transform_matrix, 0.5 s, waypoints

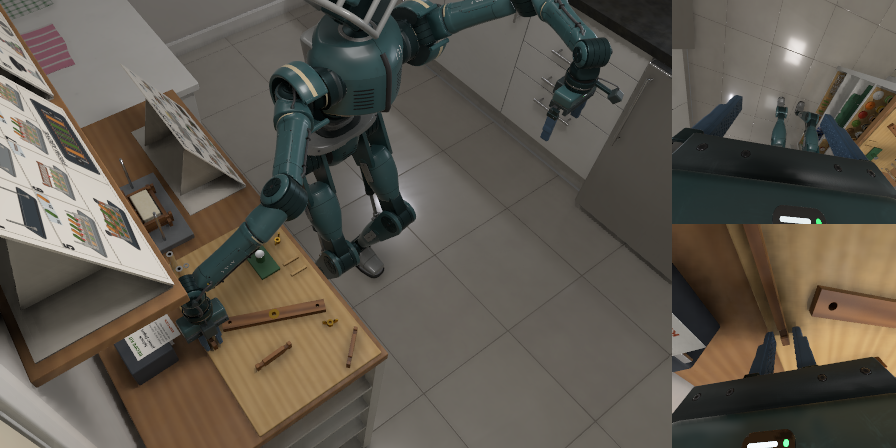R 294 -706 35, 17 -1 -99, 9 100 0, 24. L 540 210 391, 0 0 -100, 0 -100 0, 110. Base. Camera 962 -888 1403, -44 39 -81, 65 76 1
right matrix: -0.981 0.091 0.170 0.294 0.090 0.996 -0.012 -0.706 -0.170 0.003 -0.985 0.035; gripper: 0.024
left matrix: 1.000 0.000 0.000 0.540 0.000 -1.000 0.000 0.210 0.000 0.000 -1.000 0.391; gripper: 0.110
base: 0.000 0.000 0.000

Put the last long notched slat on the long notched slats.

right matrix: -0.982 0.091 0.166 0.294 0.089 0.996 -0.017 -0.706 -0.167 -0.002 -0.986 0.035; gripper: 0.000
